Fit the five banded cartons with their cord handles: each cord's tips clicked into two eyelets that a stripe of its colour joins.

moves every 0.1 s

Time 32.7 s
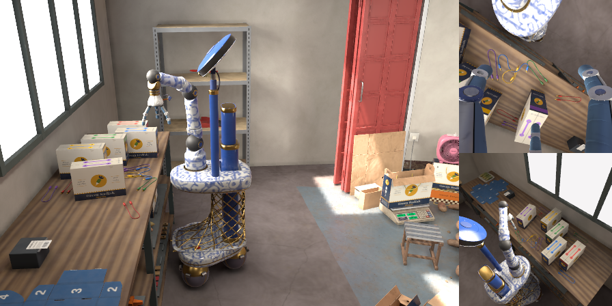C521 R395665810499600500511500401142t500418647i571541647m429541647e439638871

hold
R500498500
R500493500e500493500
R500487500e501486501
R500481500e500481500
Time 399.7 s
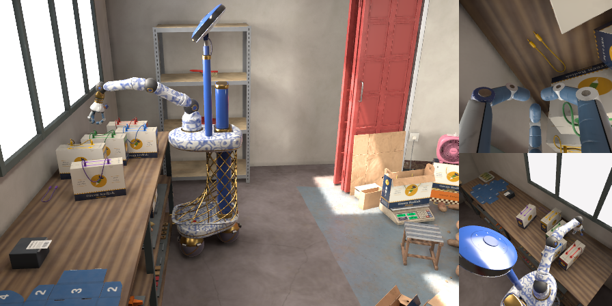C521 R267702920471595490558510419020t500482632i516509633m484509632e367640929

R481534515504488503500
R488544508505489501500
R494551503505490500500
R497553500504491499500
R498551500504492498500
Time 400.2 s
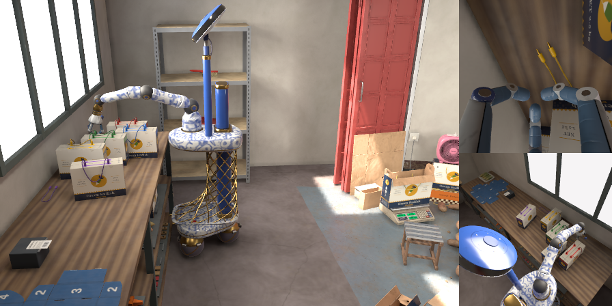C521 R261727924472596492574516434020t500482632i516509633m484509632e359653931

R498544500504493498500
R498535499503494499500e493523498
R499523499501496500500e495516497
R500514500501498500500
R500506500500499500500
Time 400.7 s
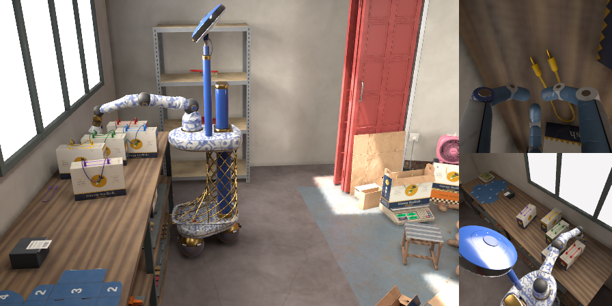C521 R261744924475597494580517443020t500482632i516509633m484509632e355663930

hold
R500500500
hold
R500499500
R501495500500502500500
R501488500499506500500
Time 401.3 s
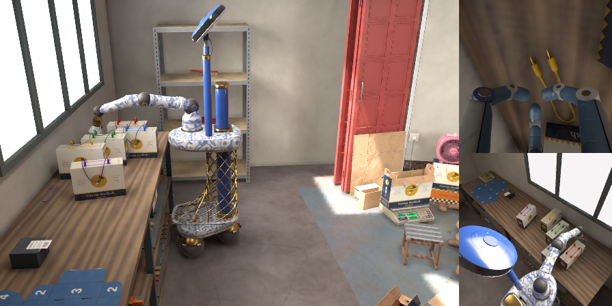C521 R261743924475597494579517441020t500482632i516509633m484509632e355663930

R501479500497511500500
R502470501495516501500
R503459501494521501500
R504452501493525500500
R503452502491528500500
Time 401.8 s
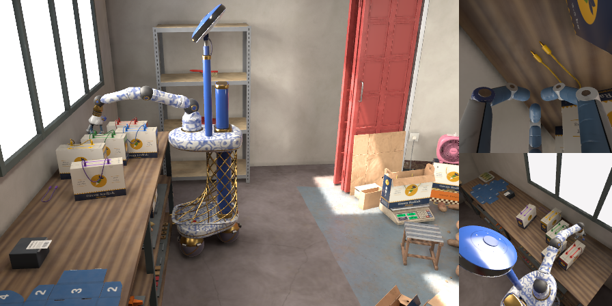C521 R262723924471595493551510414020t500482632i516509633m484509632e360652929

R503457504491529499500e509484498
R503466505491530498500
R502477506491530498500
R501487508491530497500
R501494510492529496500
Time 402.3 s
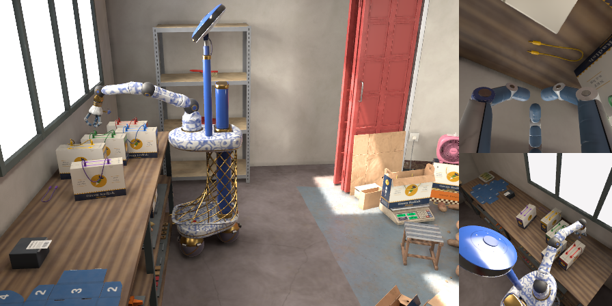C521 R263709928470595494496492400020t500482632i516509633m484509632e363646929

R501498511492529496500
R501499511492530497500
R502500511492531497500
R502500510492530496500e498505500
R501500511492530496500
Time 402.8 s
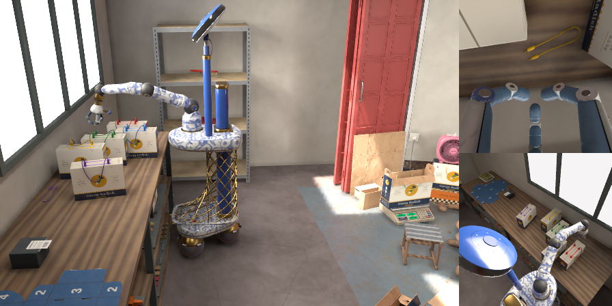C521 R264709934473596495442480421020t500482632i516509633m484509632e362647930

R501500511492530497500
R501501511493529497500
R501503510494528497500
R500511508495524496500
R499520507496519496500
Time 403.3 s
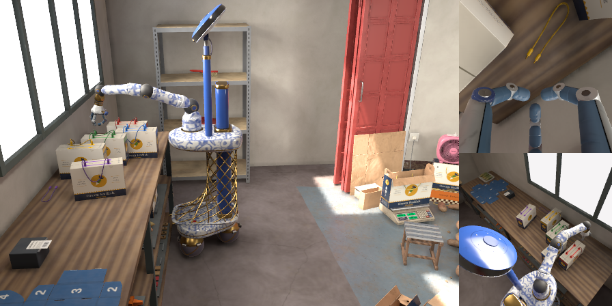C521 R264712939477597496410477462020t500482632i516509633m484509632e360649932

R498530505497514497500
R498539503498509497500e490523498
R498546501500505496500
R497549500501501496500
R497542500500500497500
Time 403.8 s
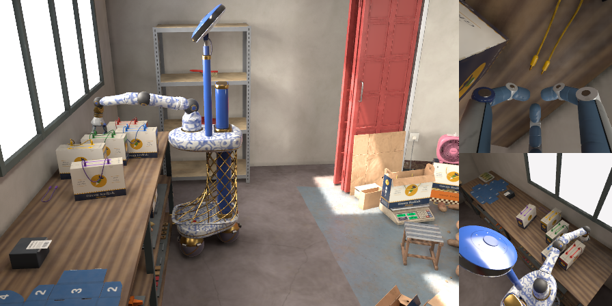C521 R263736940483599497405483474020t500482632i516509633m484509632e355662933

R498534500500500498500
R498523500500500498500
R499514500
R499506500
R500501500
